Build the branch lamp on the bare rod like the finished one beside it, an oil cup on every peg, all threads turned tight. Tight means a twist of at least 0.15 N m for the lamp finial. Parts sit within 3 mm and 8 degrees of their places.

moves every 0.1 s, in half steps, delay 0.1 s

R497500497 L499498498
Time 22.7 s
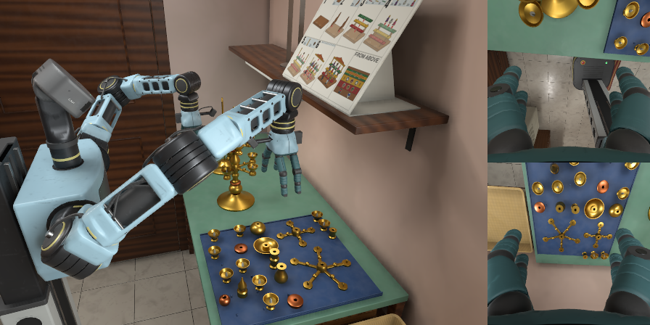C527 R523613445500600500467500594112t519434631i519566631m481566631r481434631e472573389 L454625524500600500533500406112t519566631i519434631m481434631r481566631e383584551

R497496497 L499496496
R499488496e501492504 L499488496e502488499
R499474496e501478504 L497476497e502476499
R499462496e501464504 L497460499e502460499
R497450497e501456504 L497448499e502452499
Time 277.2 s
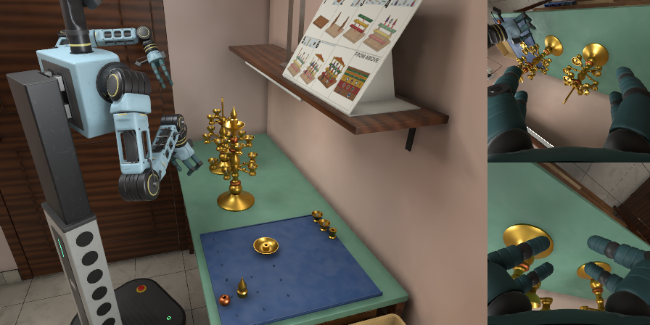C527 R445663541514598517426499567039t519473612i519527612m481527611r481473611e424628461 L411593631541581457492550586112t519566631i519434631m481434631r481566631e315551632

R573530389490510508500e508458423
R586522395493504505500e514456431
R597514404496498501500e518456438
R603510408497494499500e523454445
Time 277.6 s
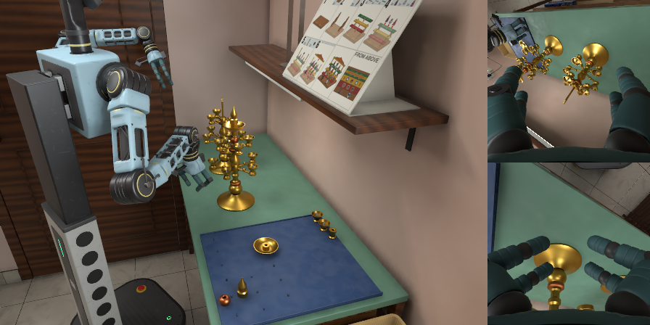C527 R455668525510599511429499571039t519473612i519527612m481527612r481473611e424620446 L411593631541581457492550586112t519566631i519434631m481434631r481566631e315551632

R608506415501490496500e524456453
R611504420502488495500e524460460
R613504425506486494500e525464468
R616504427506486492500e527470475
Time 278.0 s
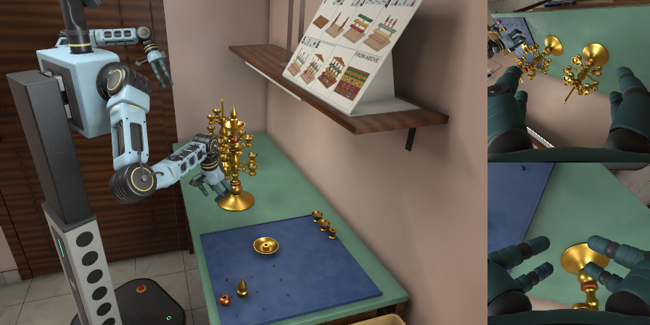C527 R475670508510599512425499566039t519473612i519527612m481527612r481473611e428613438 L411593631541581457492550586112t519566631i519434631m481434631r481566631e315551632

R617504430507486491500e528474484
R620506432509486490500e530480489
R619506436511488490500
R623508439511492490500
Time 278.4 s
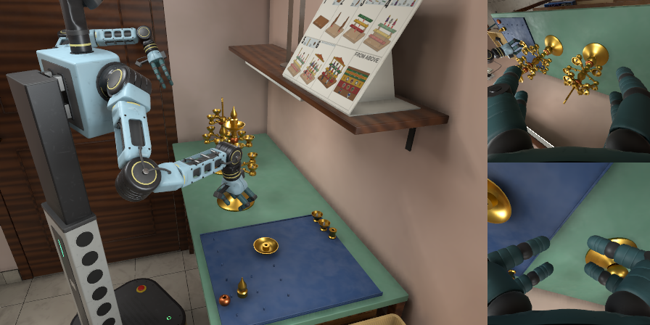C527 R496671496512598518420499559039t519473612i519527612m481527612r481473611e433608434 L411593630541581457492550586112t519566631i519434631m481434631r481566631e315551632

R621508442513496489500
R621512442513498489500
R621516442512500487500
R617522441512502487500
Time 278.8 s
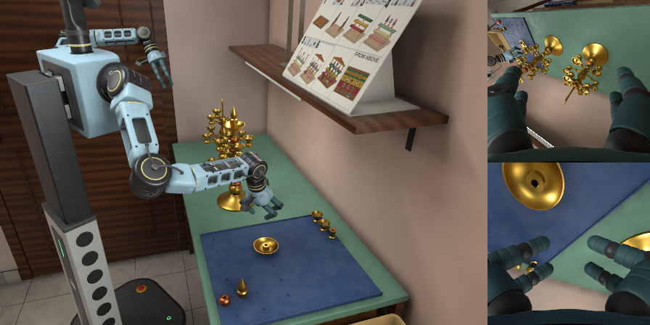C527 R517672486517595526418499557039t519473612i519527612m481527612r481473612e440606435 L411593630541581457492550586112t519566631i519434631m481434631r481566631e315551632

R608528440511504490500
R593532439509504490500
R568532448
R545528459502504495500
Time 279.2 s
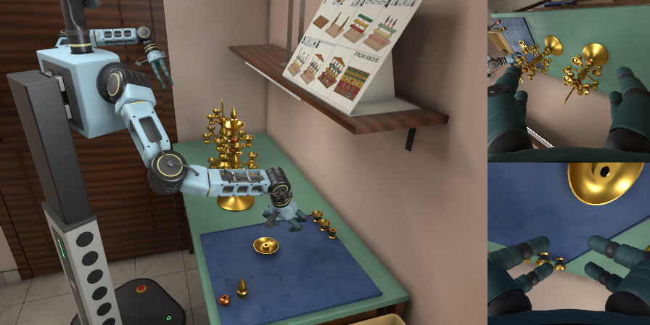C527 R534676477522592532418499558039t519473612i519527612m481527612r481473612e450607440 L411593630541581457492550586112t519566631i519434631m481434631r481566631e315551632

R521518476499502498500
R507510489
hold
R497500499
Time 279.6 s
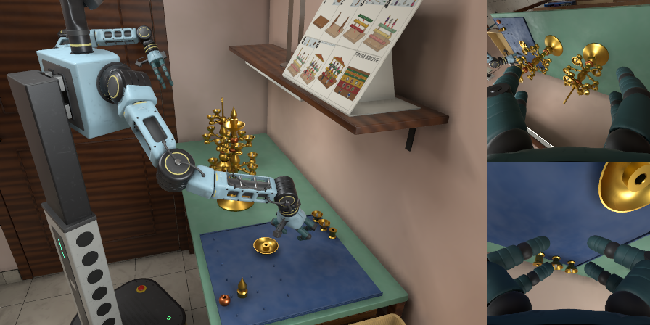C527 R540680472524591533419500559039t519473612i519527612m481527612r481473612e454607444 L411593630541581457492550586112t519566631i519434631m481434631r481566631e315551632

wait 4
R496498501
hold
hold
hold
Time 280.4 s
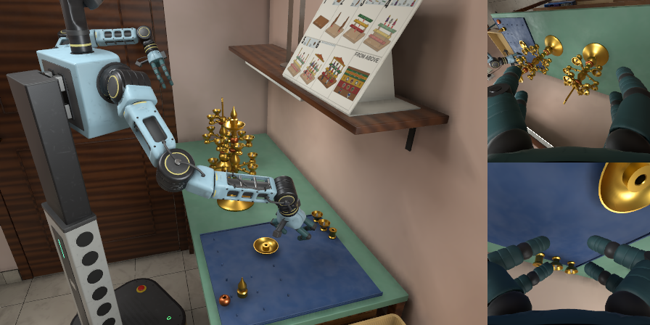C527 R540680472524591533419500559039t519473612i519527612m481527612r481473612e454607444 L411593630541581457492550586112t519566631i519434631m481434631r481566631e315551632

B500499501
B497494508
B492484522
B486472539
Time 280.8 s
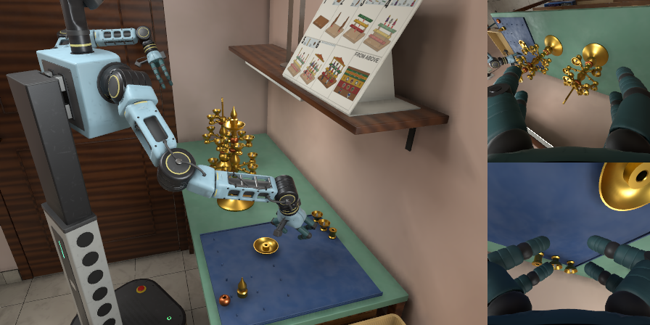C527 R541680474523591533418500558039t519473612i519527612m481527612r481473612e455607444 L410593630541581458491550586112t519566631i519434631m481434631r481566631e315551631

B482462554
B479454565
B477449572
B476447574
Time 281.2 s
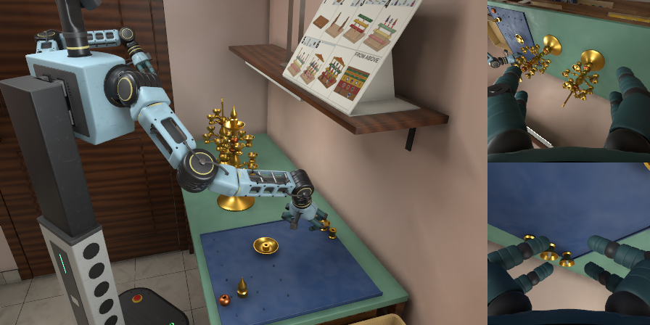C527 R551679485518591537410500544039t519473612i519527612m481527612r481473612e469607442 L397593618548581465478550584112t519566631i519434631m481434631r481566631e304551608

B476448572
B478452567
B482460557
B486470544
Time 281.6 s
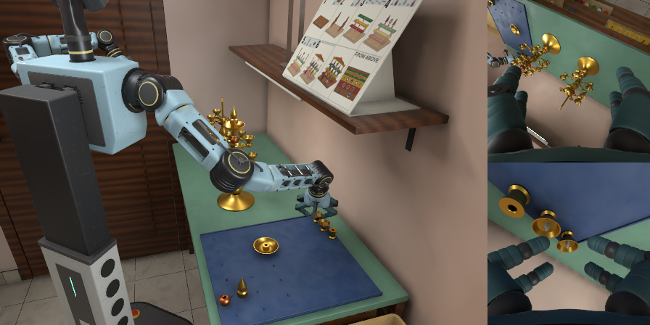C527 R563680501510591539403500525039t519473612i519527612m481527612r481473612e491607444 L385593602553581475461550578112t519566631i519434631m481434631r481566631e296551573

B491481528
hold
hold
hold
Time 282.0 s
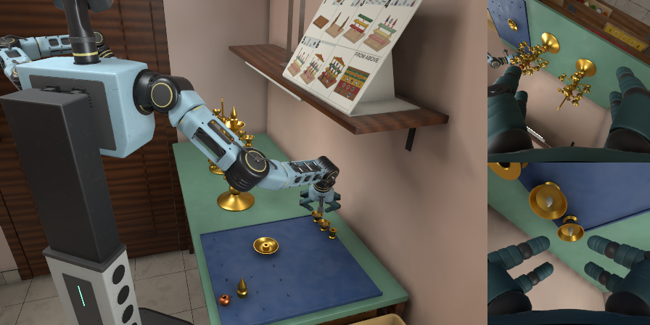C527 R566680508507591540402500518039t519473612i519527612m481527612r481473612e500607446 L382593595555581479456549575112t519566631i519434631m481434631r481566631e294551556

hold
hold
hold
hold
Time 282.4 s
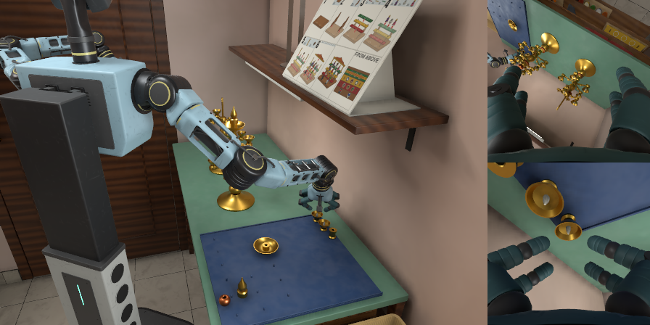C527 R565680508508591540402500519039t519473612i519527612m481527612r481473612e499607446 L381593597555581478456550575112t519566631i519434631m481434631r481566631e294551557

hold
hold
hold
hold
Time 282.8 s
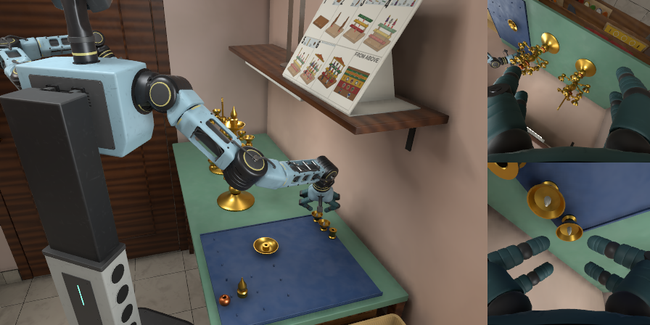C527 R565680508508591540402500519039t519473612i519527612m481527612r481473612e499607446 L381593596555581479456550575112t519566631i519434631m481434631r481566631e294551557

hold
R499512503500496500500t500501500
R499528509500494500500t500502499i500497499m500497499r500503499
R500544517500492500500t500502498i500498498m500499498r500501498
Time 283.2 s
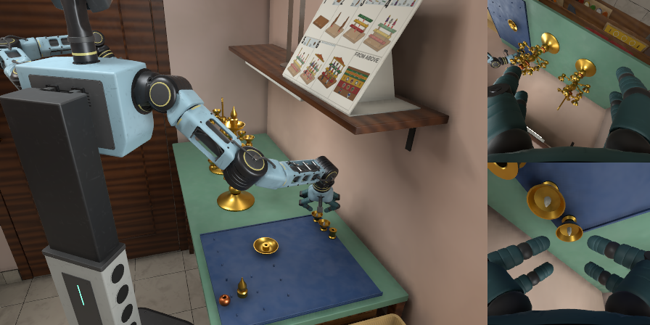C527 R565681508507591540402500518038t519473612i519527612m481527611r481473611e500607446 L381593596555581479456550575112t519566631i519434631m481434631r481566631e294551557

R502552523500492500500t500501499i500498499m500498499r500502499
R501552527t500500499i500500498m500500499r500500499
R502546529i500500499
R502536523
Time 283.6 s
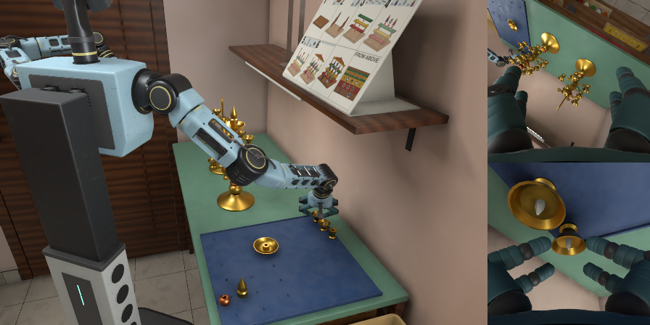C527 R566690512505591540401499513035t519474610i519525610m481525610r481475610e500609455 L381593596555581479456550575112t519566631i519434631m481434631r481566631e294551557

R502526516
R499514509
hold
hold
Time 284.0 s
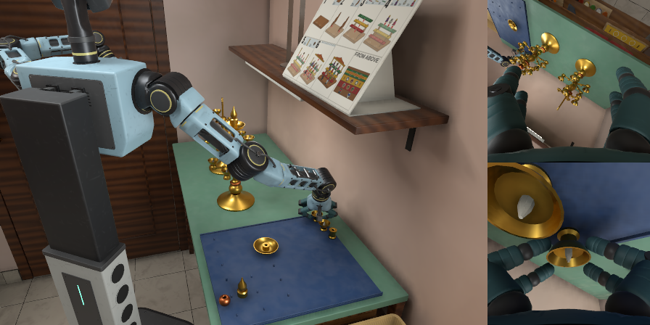C527 R566694515505591540401500513035t519474610i519525610m481526610r481474610e501610463 L381593596555581479456550575112t519566631i519434631m481434631r481566631e294551557

R499498498
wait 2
R498500501t500504499i500496499m500496499r500504499
R499500503502498499500
Rt500504499i500496499
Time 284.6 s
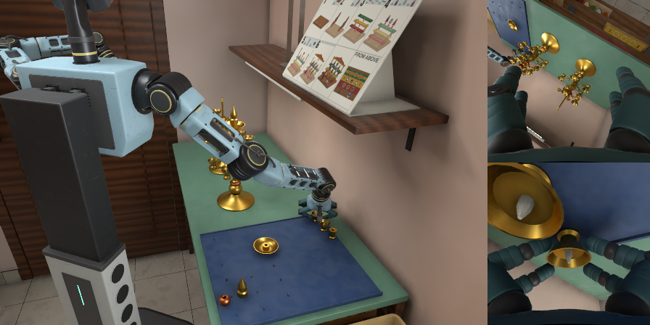C527 R566694516505591540401500513032t519476609i519524610m481524610r481476610e501610464 L381593596555581479456550575112t519566631i519434631m481434631r481566631e294551557

R500500500500496500500t500505500i500495500m500495500r500505500
R499500498499496498500t500505500i500495500m500495500r500505500
Rt500505500i500495500m500495500r500505500
R497498499t500505500i500495500m500495500r500505500
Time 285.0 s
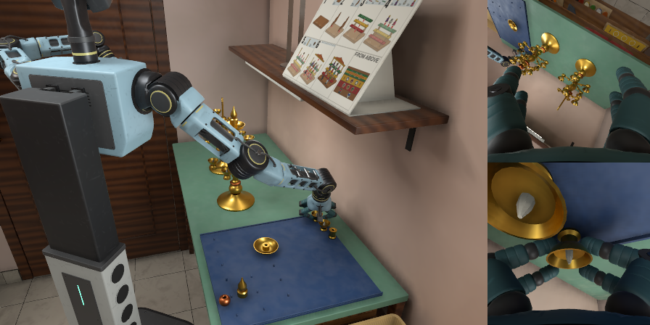C527 R566695516505591541401500511021t519482609i519519609m481519609r481481609e501610465 L381593596555581479456550575112t519566631i519434631m481434631r481566631e294551557

R497498499500498500500t500505500i500495500m500495500r500505500
Rt500499500i500500499m500495500r500505500
Rt500499500m500495500r500505500
Rt500502499i500497498m500499499r500501499
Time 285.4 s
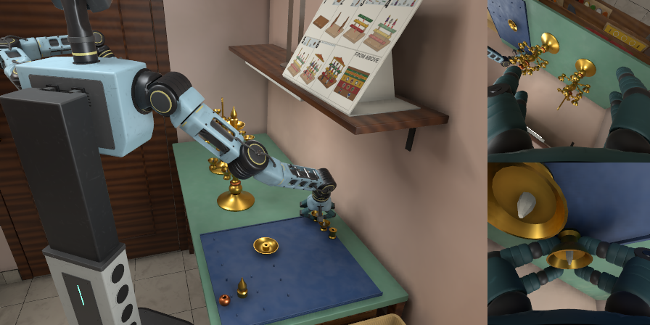C527 R566695516504591541401500510017t519484610i519517610m481514609r481486609e501610465 L381593596555581479456550575112t519566631i519434631m481434631r481566631e294551557

R497494499t500505498i500494498m500498498r500502498
R499482498i500494497m500498497r500502497
R497466499t500504498
R499450496i500494497
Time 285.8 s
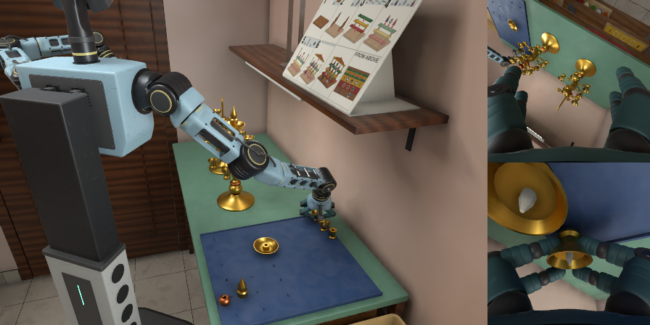C527 R566693516505591540401500510015t519485609i519516609m481511607r481489607e501610464 L381593596555581479456550575112t519566631i519434631m481434631r481566631e294551557

R497442497
R497444497t500504498m500499500r500501500
R497454499t500505497i500493496m500498499r500502499
R498472501
